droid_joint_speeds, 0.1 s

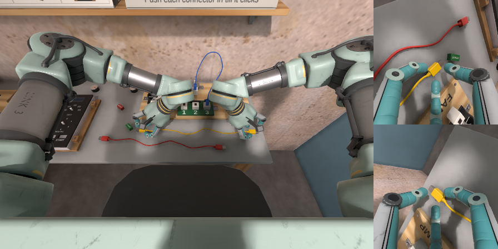R joints 96 27 -117 115 -144 131 131, 421 -254 29, -1 -61 -79, 2 79 -61, 34, tips 0 -25 146, 22 13 146, -22 12 147. L joints 94 14 -114 107 -141 133 133, 429 166 30, 1 61 -79, 1 79 61, 34, tips 0 25 146, 22 -12 147, -21 -12 147. Torso joints 340. Base. Head 0 54. Camera 99 -1 514, 58 0 -82, 0 -100 0

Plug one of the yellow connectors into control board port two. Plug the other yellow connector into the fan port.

[-0.04, 0.01, -0.01, -0.01, -0.03, -0.03, 0.02, 0.81, 0.000, 0.010, 0.000, 0.000, 0.000, 0.000, 0.010, -0.005, 0.000, -0.03, 0.02, -0.02, 0.00, -0.03, -0.03, 0.02, 0.82, 0.000, -0.010, 0.000, -0.010, 0.005, 0.000, 0.012, 0.007, 0.000, 0.000, 0.000, 0.000, 0.00, 0.00, 0.00]
